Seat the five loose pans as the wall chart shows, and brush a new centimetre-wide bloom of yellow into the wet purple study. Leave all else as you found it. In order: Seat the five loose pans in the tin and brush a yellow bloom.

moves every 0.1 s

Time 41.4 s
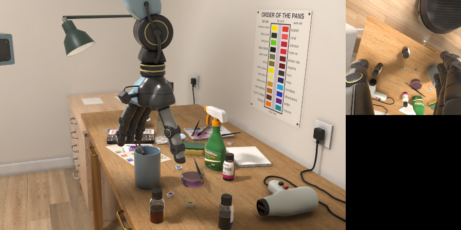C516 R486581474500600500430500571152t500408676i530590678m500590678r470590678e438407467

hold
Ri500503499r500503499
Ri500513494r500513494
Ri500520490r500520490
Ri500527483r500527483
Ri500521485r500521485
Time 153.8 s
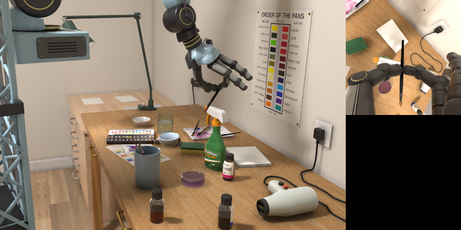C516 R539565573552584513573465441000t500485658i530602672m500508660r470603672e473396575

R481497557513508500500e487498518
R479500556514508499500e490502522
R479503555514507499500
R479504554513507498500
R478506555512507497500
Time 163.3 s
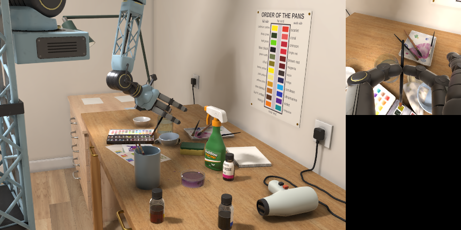C516 R495608655568556548557500418000t500485658i530602672m500508660r470603672e462456642

R499499502e494499503
Re495501503
R500500500
R502500498
hold
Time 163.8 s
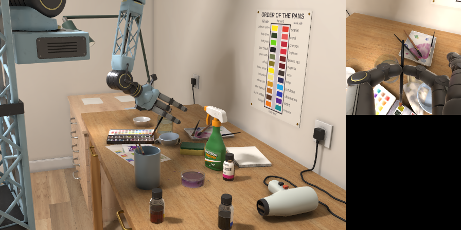C516 R495608655568556548557500418000t500485658i530602672m500508660r470603672e460456643

hold
hold
hold
R498493495
R495487488
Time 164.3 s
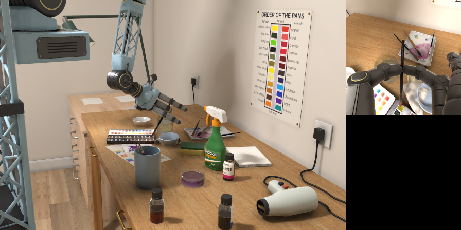C516 R494607655568556548557500418000t500485658i530602672m500508660r470603672e461455643

R491485477
R488489468
R486496462
R485502462e503520504
R488509471e502526506
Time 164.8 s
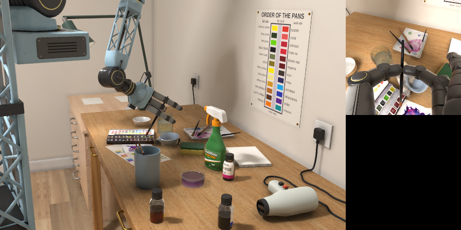C516 R488603639568556547557500418000t500485658i530602672m500508660r470603672e463456642

R493513482
R498511491500500499500
hold
hold
hold
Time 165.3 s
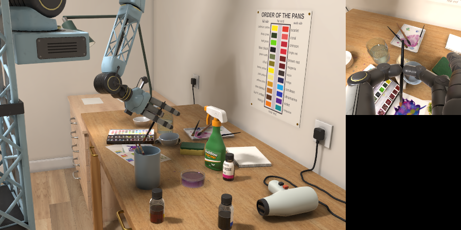C516 R486607635568556548558500418000t500485658i530602672m500508660r470603672e464463643

hold
R497502497
R494504495
R493507494
R495507494
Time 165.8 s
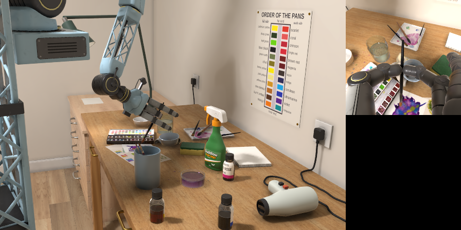C516 R484608633568556548558500418000t500485658i530602672m500508660r470603672e464466644

R497506496
R498505498
R499505499
hold
R499501499
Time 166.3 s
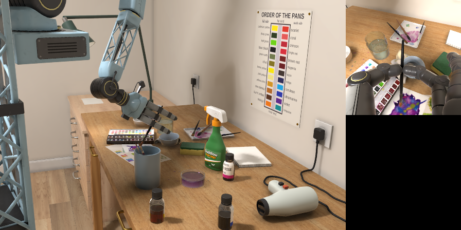C516 R483611632568556548558500418000t500485658i530602672m500508660r470603672e464469644

hold
R500501499
R502501500
R502500500
R501499501
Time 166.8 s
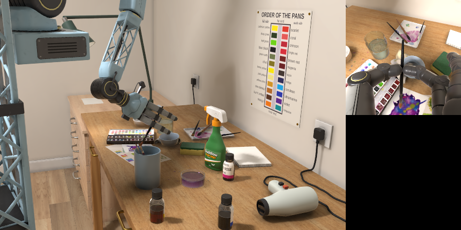C516 R484611632568556548558500418000t500485658i530602672m500508660r470603672e464470644

R499499501
R498500501
R498500500
R499500498
R501500498
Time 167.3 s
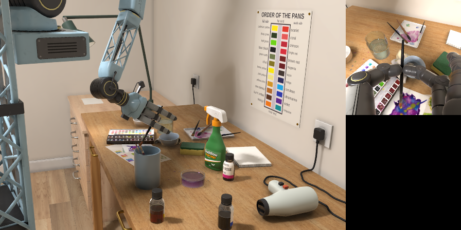C516 R483611632568556548558500418000t500485658i530602672m500508660r470603672e464470644

hold
hold
R500500501
hold
hold
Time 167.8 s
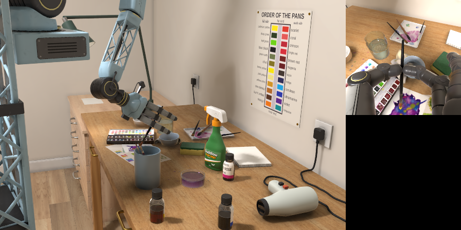C516 R483611632568556548558500418000t500485658i530602672m500508660r470603672e464470644

hold
R501498500
R502497500
R502499500
R500502500
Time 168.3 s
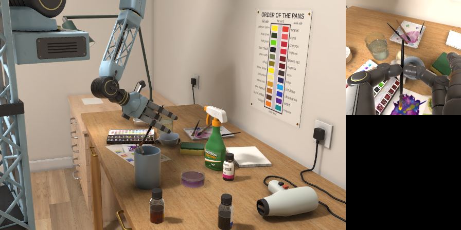C516 R484610632568556548558500418000t500485658i530602672m500508660r470603672e464469644

R499503500
R499502499
hold
R502500499
R502500501
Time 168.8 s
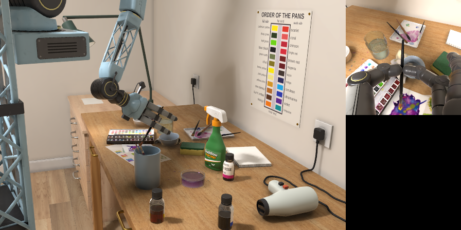C516 R484611632568556548558500418000t500485658i530602672m500508660r470603672e465470644

R501500502
hold
R498499501
R499499500
R500500499
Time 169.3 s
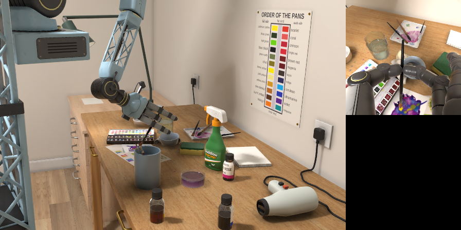C516 R484611633568556548558500418000t500485658i530602672m500508660r470603672e464469644

hold
hold
hold
R500498500
R501495500
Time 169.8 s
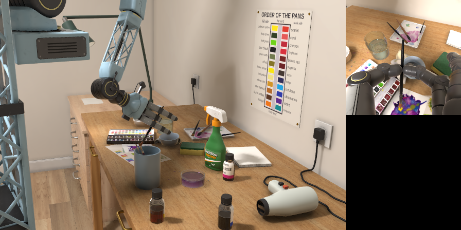C516 R484611632568556548558500418000t500485658i530602672m500508660r470603672e465469644

R502490501e496488500
R503487500
R506487495497502501500
R510488488494505502500
R516491477490508502500
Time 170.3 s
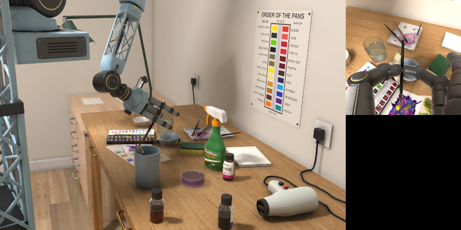C516 R486606630568558544555498417000t500485658i530602672m500508660r470603672e464460642

R520494469487510502500
R523499463484511502500e500476491
R522502460483510502500e498482494
R521505457483509500500e499493498
R520507455484508499500e501503500
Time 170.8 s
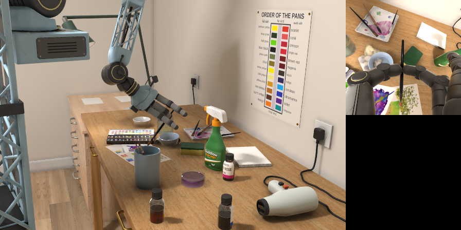C516 R497605611572568516541477412000t500485658i530602672m500508660r470603672e466451638

R519509453485505498500e504513502
R518510453486501498500e508520502
R519510453486495499500e514521499
R520508455486491501500e516519495
R518507456485488504500e515515493
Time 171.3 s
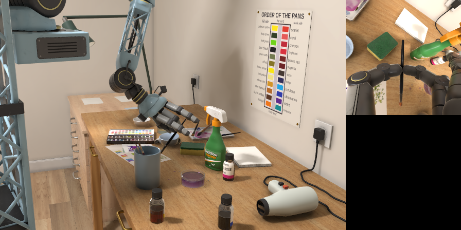C516 R506610587573568502543456421000t500485658i530602672m500508660r470603672e471460637

R516507458484486505500
R515507460482485505500
R514508461481484505500
R511510463481483505500e503524503
R509512464481483504500
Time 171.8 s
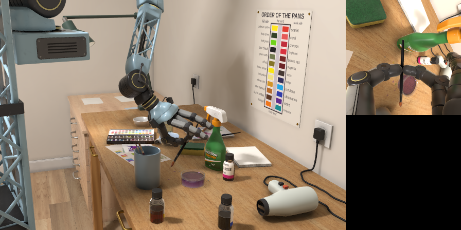C516 R513614567566575499566441453000t500485658i530602672m500508660r470603672e476469635

R507514467482483503500
R505516470484485503500
R504516477487489502500
R503515486492493501500
R502510494496496500500
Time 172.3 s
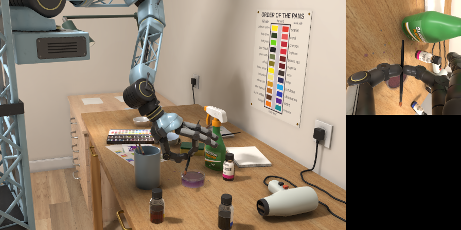C516 R515622554563578495576437485000t500485658i530602672m500508660r470603672e476485638

Re498508502
hold
hold
hold
R505507500498502501500
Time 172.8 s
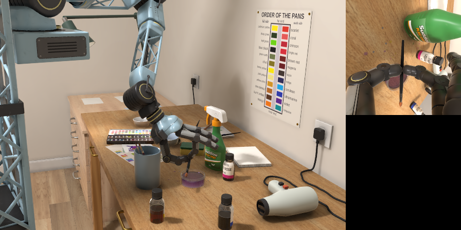C516 R515623553563577495576437486000t500485658i530602672m500508660r470603672e476487638

R511514500497503501500
R513517500498503501500e500509500
R511514499
R506508499
R503503500
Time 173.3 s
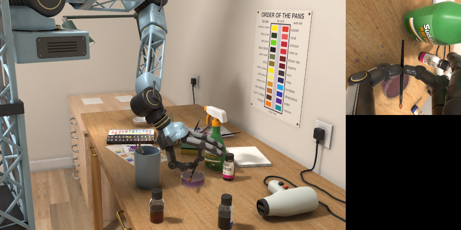C516 R520629553562578491577438485000t500485658i530602672m500508660r470603672e476490638

hold
hold
R499499499500496500500
R498498499500493500500
R498498499
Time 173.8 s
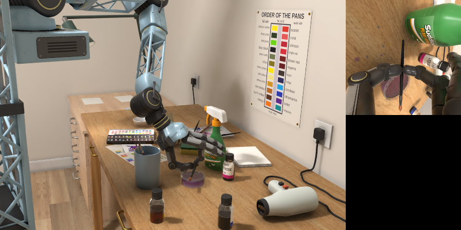C516 R520629553562578494577438489000t500485658i530602672m500508660r470603672e477492638

hold
hold
hold
Rt500501499m500497498
Rt500501500m500499500
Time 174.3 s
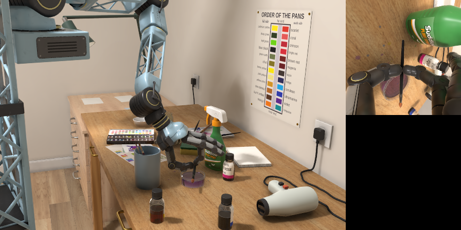C516 R520629553562578495577438490000t500485658i530602672m500508660r470603672e477492638

Rt500499500m500501500
hold
Rt500498500m500502500
Rt500496500i500509495m500506500r500509495
Rt500493500i500514492m500509500r500514491
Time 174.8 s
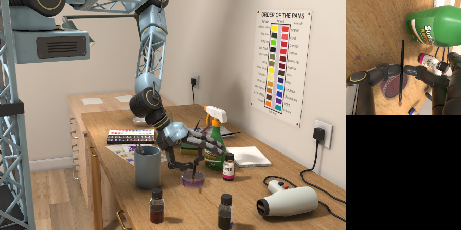C516 R520629553562578495577438490005t500483658i530604671m500511660r470605671e477492638

Rt500491500i500515490m500511500r500515489
Ri500512491m500509500r500512491
Rt500497500i500509493r500508493
Rr500505496
hold
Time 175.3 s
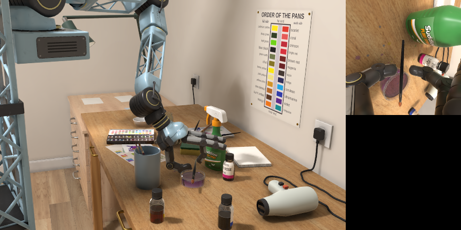C516 R520629553562578495577438490024t500475658i530624658m500522660r470623658e477492638

R499498500i500501499
R496495500
R493489500
R492481499i500502498
R496471495e497477502
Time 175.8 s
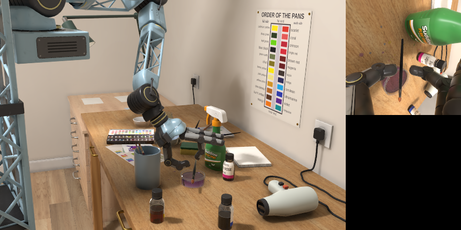C516 R518625553562578495577437490024t500475658i530623659m500523660r470624657e476488638

R504463490
R513458487
R521458484i500503497
R524459484e512458482
R523459486
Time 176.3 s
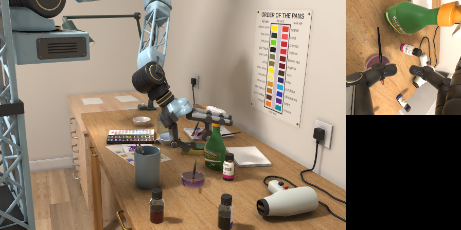C516 R524605547562578495578438490024t500475658i530623659m500523660r470624657e480469632

R519462490
R513468493
R507479496
R502490498
hold
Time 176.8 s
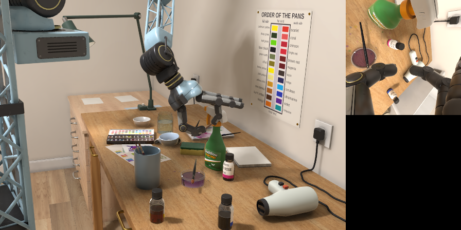C516 R530591543562578495578438490024t500475658i530622659m500523660r470624657e481453626

R500500500
hold
hold
hold
hold
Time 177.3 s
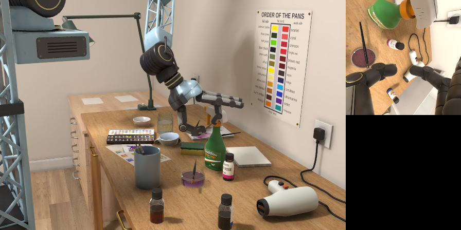C516 R530591543562578495578438490024t500475658i530622659m500523660r470624657e481453627

hold
hold
hold
hold
hold
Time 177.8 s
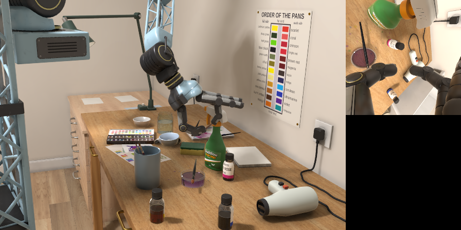C516 R530591543562578495578438490024t500475658i530622659m500523660r470624657e481453627

hold
hold
hold
hold
hold
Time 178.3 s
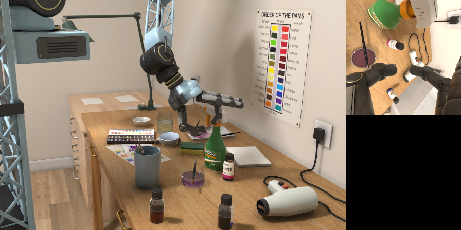C516 R530591543562578495578438490024t500475658i530622659m500523660r470624657e481453627

done
